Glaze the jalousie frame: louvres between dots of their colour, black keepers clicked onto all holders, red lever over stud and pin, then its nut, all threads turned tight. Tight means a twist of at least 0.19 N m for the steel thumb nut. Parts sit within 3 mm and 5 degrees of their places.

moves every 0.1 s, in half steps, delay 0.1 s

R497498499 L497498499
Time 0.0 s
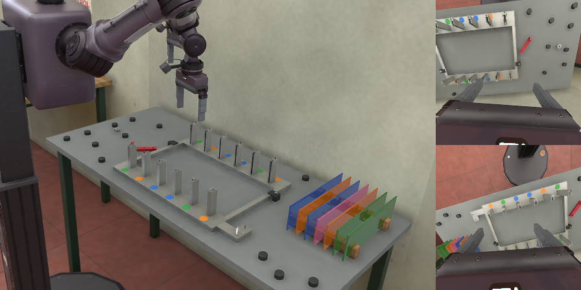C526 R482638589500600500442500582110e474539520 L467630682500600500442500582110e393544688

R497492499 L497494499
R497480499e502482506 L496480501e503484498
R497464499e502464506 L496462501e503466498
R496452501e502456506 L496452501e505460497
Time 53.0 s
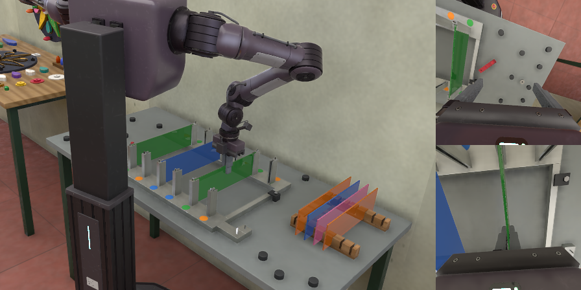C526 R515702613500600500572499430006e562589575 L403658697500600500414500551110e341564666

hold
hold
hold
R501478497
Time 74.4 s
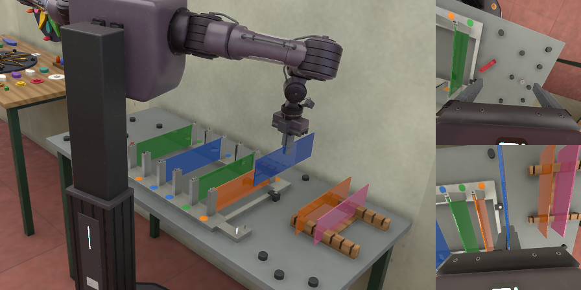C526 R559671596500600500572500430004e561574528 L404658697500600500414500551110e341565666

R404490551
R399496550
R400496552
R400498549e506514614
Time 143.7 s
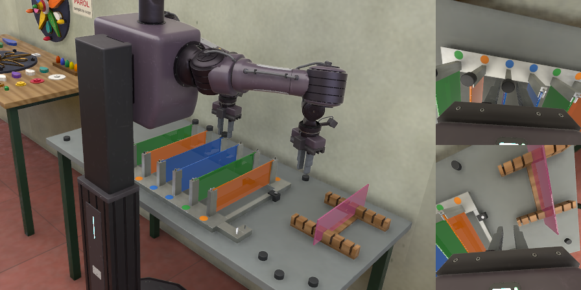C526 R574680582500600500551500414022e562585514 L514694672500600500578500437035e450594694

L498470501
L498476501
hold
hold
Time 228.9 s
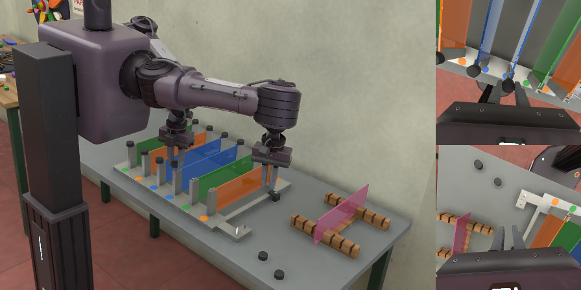C526 R543680555500600500406500533016e531589487 L471689598499600500587500451026e435592656

L497500499
hold
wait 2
L496498501
L495500503
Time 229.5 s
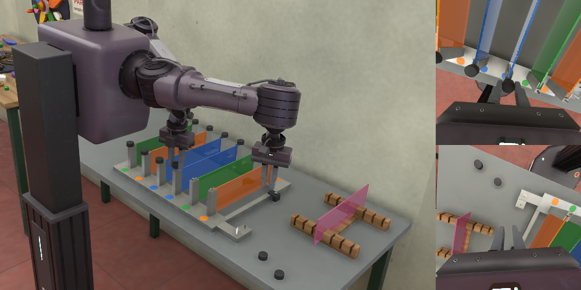C526 R543680555500600500405500533016e531589487 L472690598500600500587500451026e436593655

L495500503
hold
L497498499
hold
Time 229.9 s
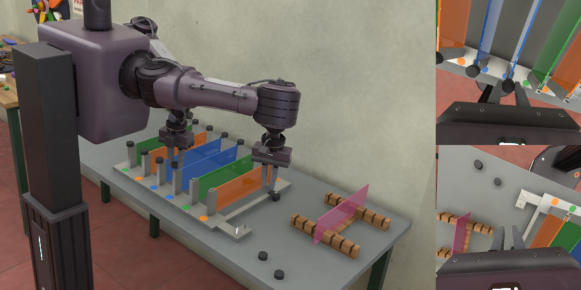C526 R543680555500600500406500533016e531589487 L471690598500600500587500451026e435593656

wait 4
L497504499
L496510501
L496514501
L497514499
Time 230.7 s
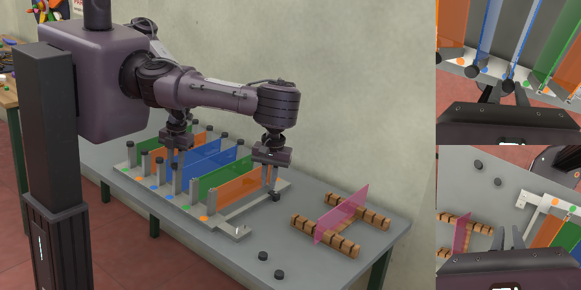C526 R543680555500600500406500533016e531589487 L471691598500600500587500452026e436593656

L497508499
hold
hold
L497500499
L497504499500500500510
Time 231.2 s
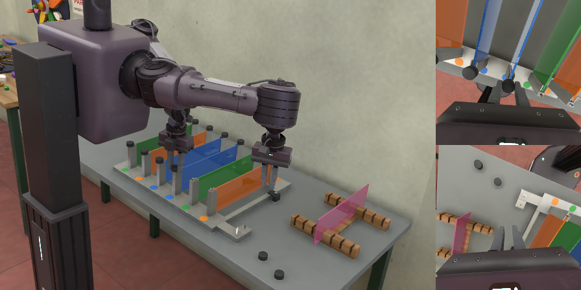C526 R543680555500600500406500533016e531589487 L471693598500600500587500451026e436595655

L498502501500500500509
L498500501
hold
L497496499
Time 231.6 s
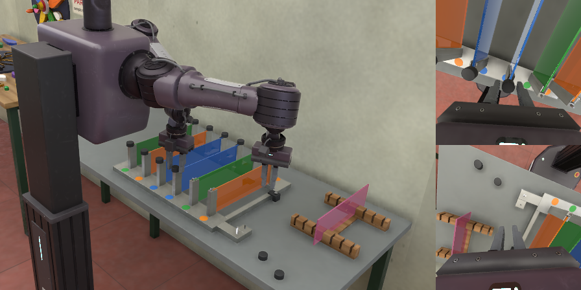C526 R543680555500600500406500533016e531589487 L471694598500600500587500451035e436595655

L497482499
L497470499
L497478499502500499500
L496492501
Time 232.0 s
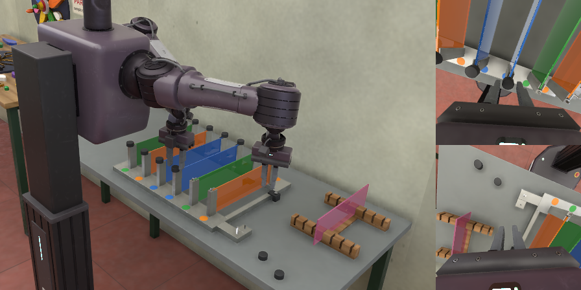C526 R543680555500600500406500533016e531589487 L471690598500600500587500451035e435593656

L497498499
L497498499500500500481
hold
hold
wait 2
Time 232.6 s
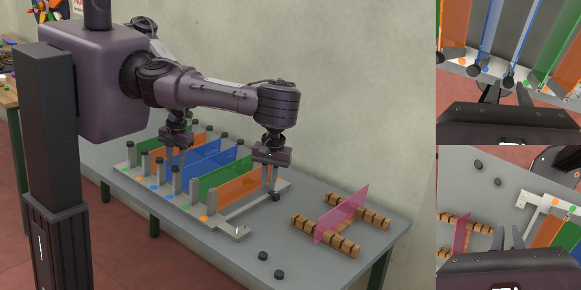C526 R543680555500600500406500533016e531589487 L471689598500600500587500451035e436593656

hold
L498502501
L498510501
L497520499
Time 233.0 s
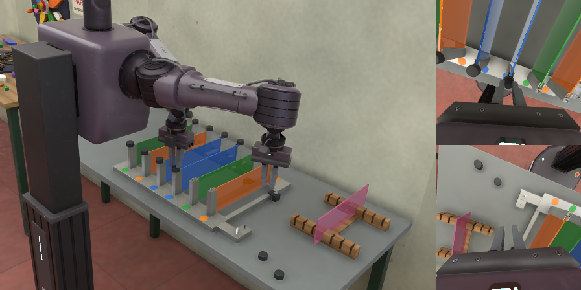C526 R543680555500600500406500533016e531589487 L471689598500600500587500451016e436593655

L497520499
L497526499
L497528499
hold
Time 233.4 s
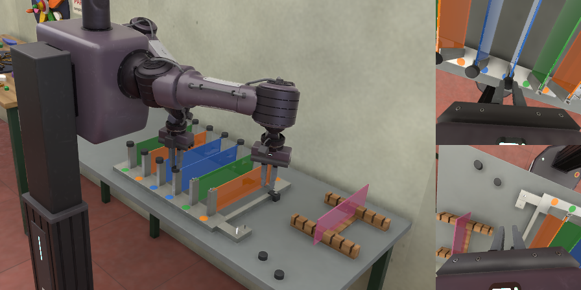C526 R543679555500600500406500533016e531588487 L471690598500600501587500451016e436593655

L497516499
L497506499
L497504499
hold
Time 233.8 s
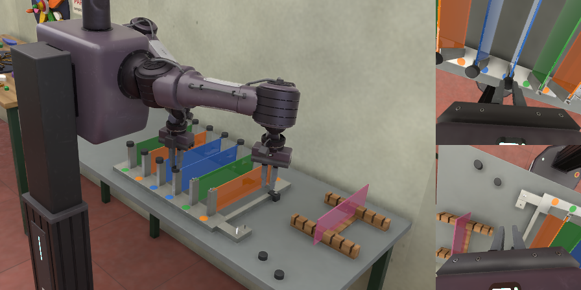C526 R543680555500600500405500533016e531589487 L471690598500600501587501451016e436594655

hold
hold
R501504487500494500529 L494484502e498484504
R503514472500484500500 L490466507e495460503
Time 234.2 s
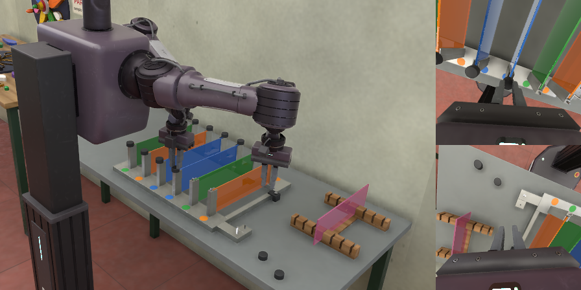C526 R543680555500600500406500533016e531589487 L471690598500600501587500451016e436594655

R502522453500476500500 L479458523e478444517
R502528441500468500500 L465460545e454452535
R504532437500466500500 L450472566e433470547
R507532438499466498500 L442488579e417482552
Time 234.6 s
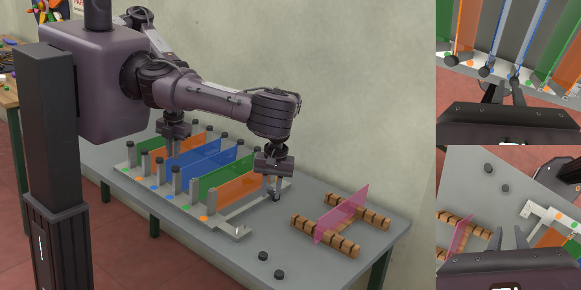C526 R545685546500600500401500516034e526591479 L467683604500600501587500451016e430584660

R507534438499464498500 L439498586e406488550
R506534436500464500500 L437498587e401490542
R506534433500464500500 L438498584e396492535
R508532432500464500500 L438498584e395494526
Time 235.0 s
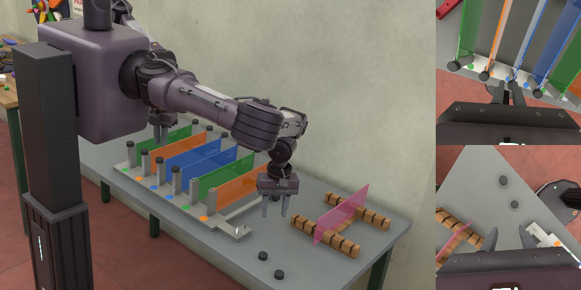C526 R547692532500600500401500489045e519595470 L455681622500600500587500451016e409580671

R508532435502464499500 L439496586e386504520
R507534438502464499500e477498479 L437498587
R506536441499466498500e484496487 L437498587
R506538443499470498500 L439498586
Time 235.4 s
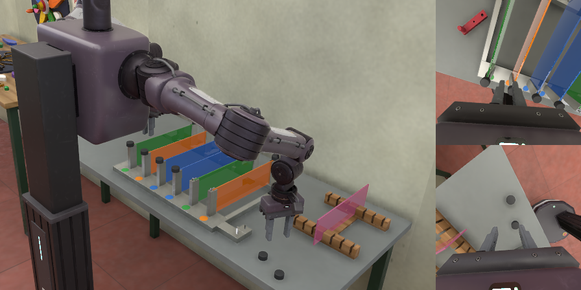C526 R549700517500600501407500462045e511596464 L442680641500600500587500451016e384580675

R505538453500474500500 L438498584
R505532463500480500500 L438498584
R502522474499486498500 L439498586
R500512486500492500500e508494504 L438498584
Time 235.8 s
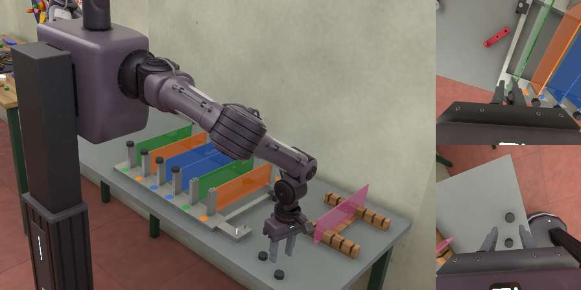C526 R550709507500600500417500444045e510595462 L429680660500600500587500451016e361583672

R497504495e509492506 L444498575
R497500499 L455498563
L468498543
L480498525
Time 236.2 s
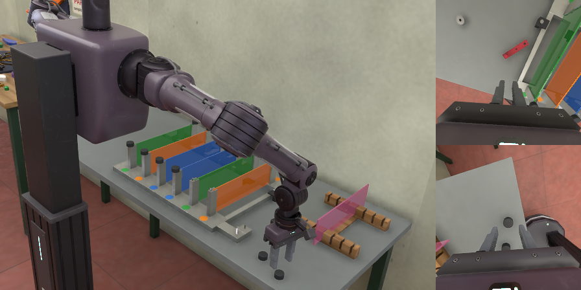C526 R550710505499600500419500441045e511594463 L417680677500600500587500451016e349586667

L491498511
hold
hold
hold
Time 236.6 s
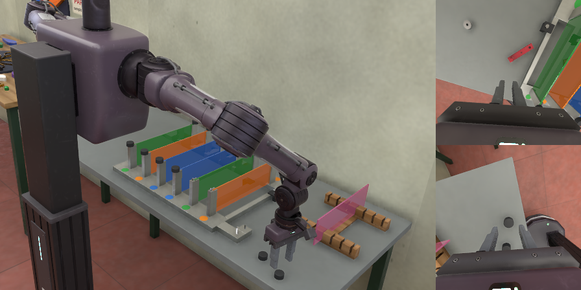C526 R550710505500600500419500442045e511594463 L415680680500600500587500451016e347587666

hold
L499500498
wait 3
R499514498
R498528497
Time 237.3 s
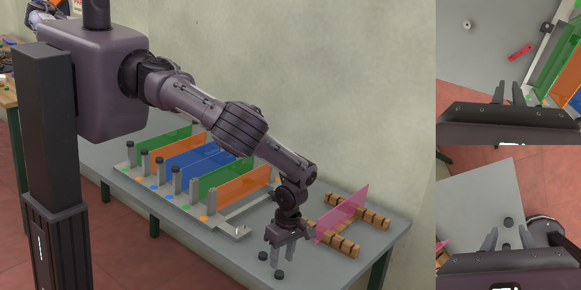C526 R550711505500600500419500442045e511594463 L415680680500600500587500451016e347586666

R499540498499500498500 L500500500
R499544498499500498460
R497534499502500499460
R497520499502500499460
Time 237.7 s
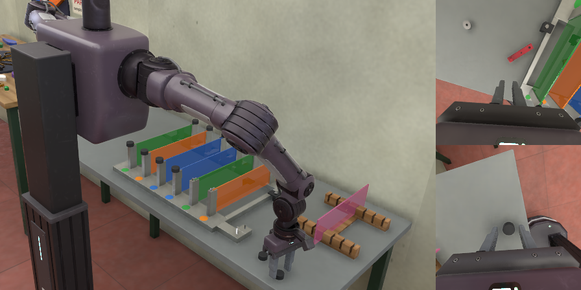C526 R550720505500600500419500442045e516594467 L415680680500600500587500451016e347586666

L496498498
R497500499500500500463
hold
hold
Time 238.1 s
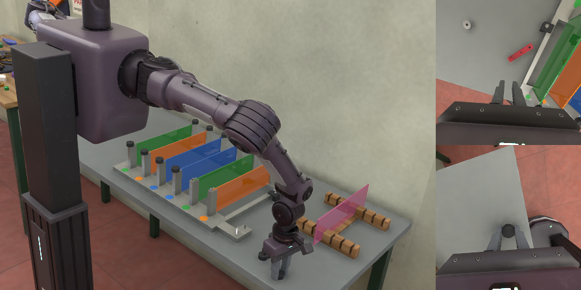C526 R550722505500600500419500442026e517595469 L415680680500600500587500451016e347586666

hold
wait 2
R493486507500494500500
R484470520500484500500
R471460536500472500500
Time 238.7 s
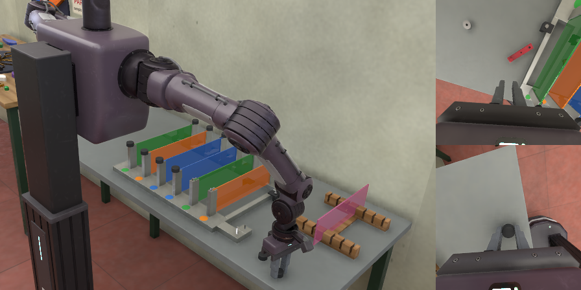C526 R549720506500600500421500439026e517594468 L415680680500600500587500451016e347586666

R461456550500460500500
R456458560500454500500
R452462565500450500500
R450464566500448500500
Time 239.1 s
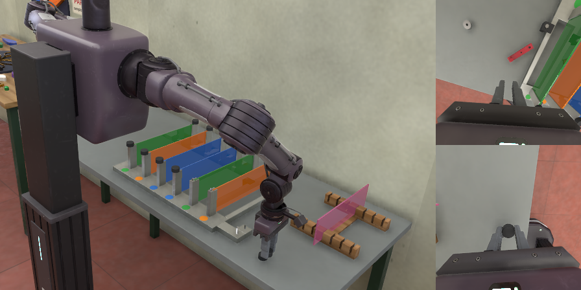C526 R541711518500600500444500417026e514594466 L415680680500600500587500451016e347586666

R450464566500448500500
R452462565500450500500
R452462565500450500500
R452464565498450501500
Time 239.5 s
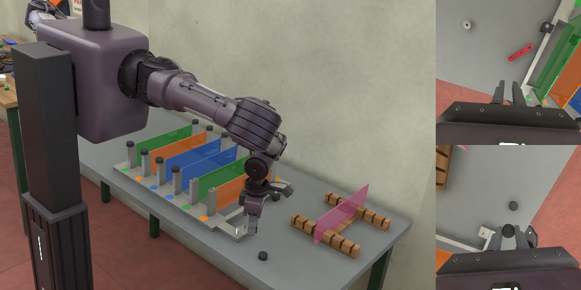C526 R531703533501600500480500402026e518594470 L415680680500600500587500451016e347586666

R452464565498448501500
R450464566500448500500
R449464565500450500500
R448466563501450502500
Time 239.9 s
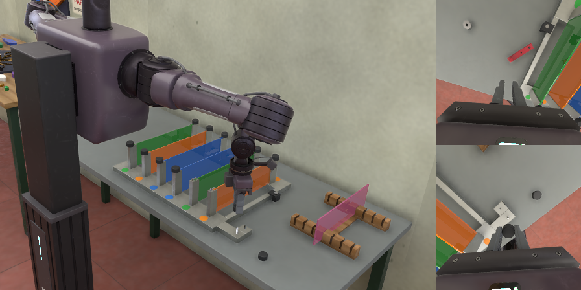C526 R520695548501600500520500402026e526594480 L415680680500600500587500451016e347586666

R447470561501450502500e540490582
R446476557500452500500e540484589
R447484554500454500500e534492588
R452498544500462500500
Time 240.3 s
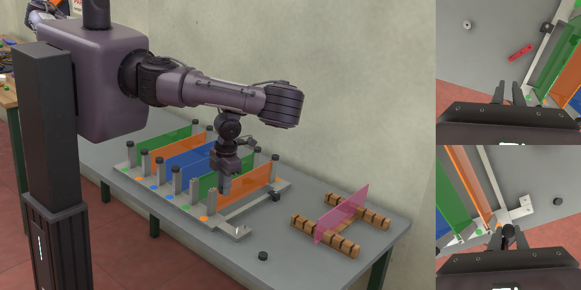C526 R509689561501600500555499416026e535593496 L415680680500600500587500451016e347586666

R462506533500470500500
R474506522501480502500
R483504511501488502500
R492502503
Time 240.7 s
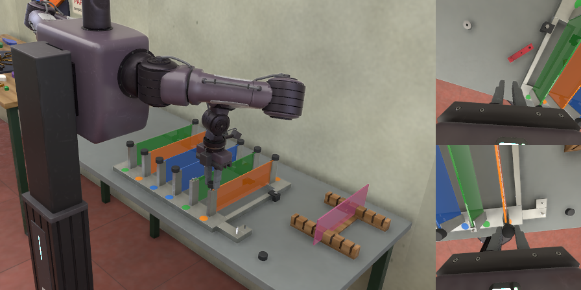C526 R501690569500600500571500429026e539594511 L415680680500600500587500451016e347587666

hold
hold
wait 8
R502504499
R502510499
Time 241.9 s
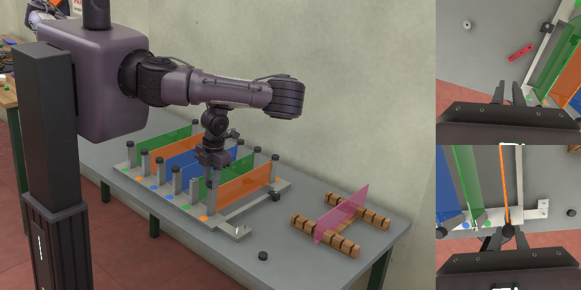C526 R501690569500600500572500430026e539594512 L415680680500600500587500451016e347587666

R499512498
R499512498
R501508497
hold
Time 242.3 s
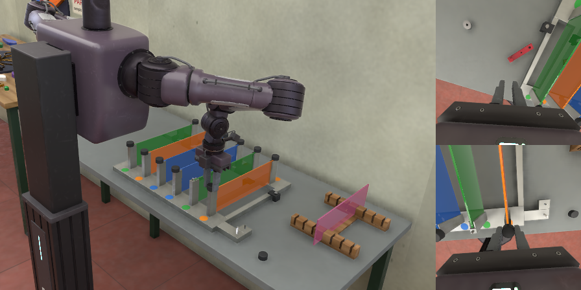C526 R501692569500600500572500430026e539595513 L415680680500600500587500451016e347587666

hold
R499502498
R499504498500500500510
R499504498500500500509
